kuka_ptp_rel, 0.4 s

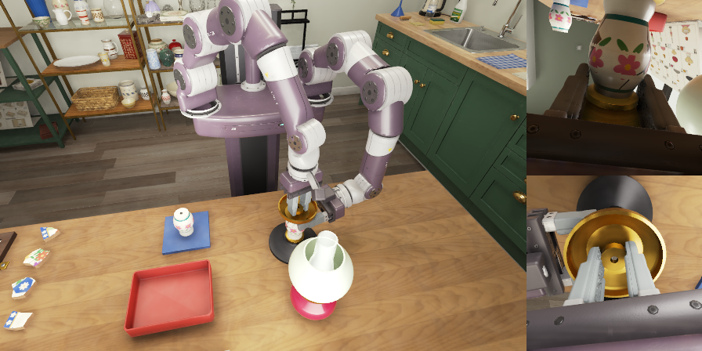R joints -32 34 22 87 0 37 -166, 427 41 965, 0 0 -100, 30 -95 0, 27. L joints 11 59 31 89 -92 -78 1, 427 40 924, 17 -96 -21, 99 17 1, 55. Torso joints 772. Base. Camera 901 -139 1525, -73 13 -67, 18 98 0

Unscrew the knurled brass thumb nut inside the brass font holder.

R: PTP_REL {A1 0.05, A2 -0.26, A3 -0.01, A4 0.16, A5 0.04, A6 0.11, A7 2.85}
R: GRIP(41.9)
L: GRIP(51.0)
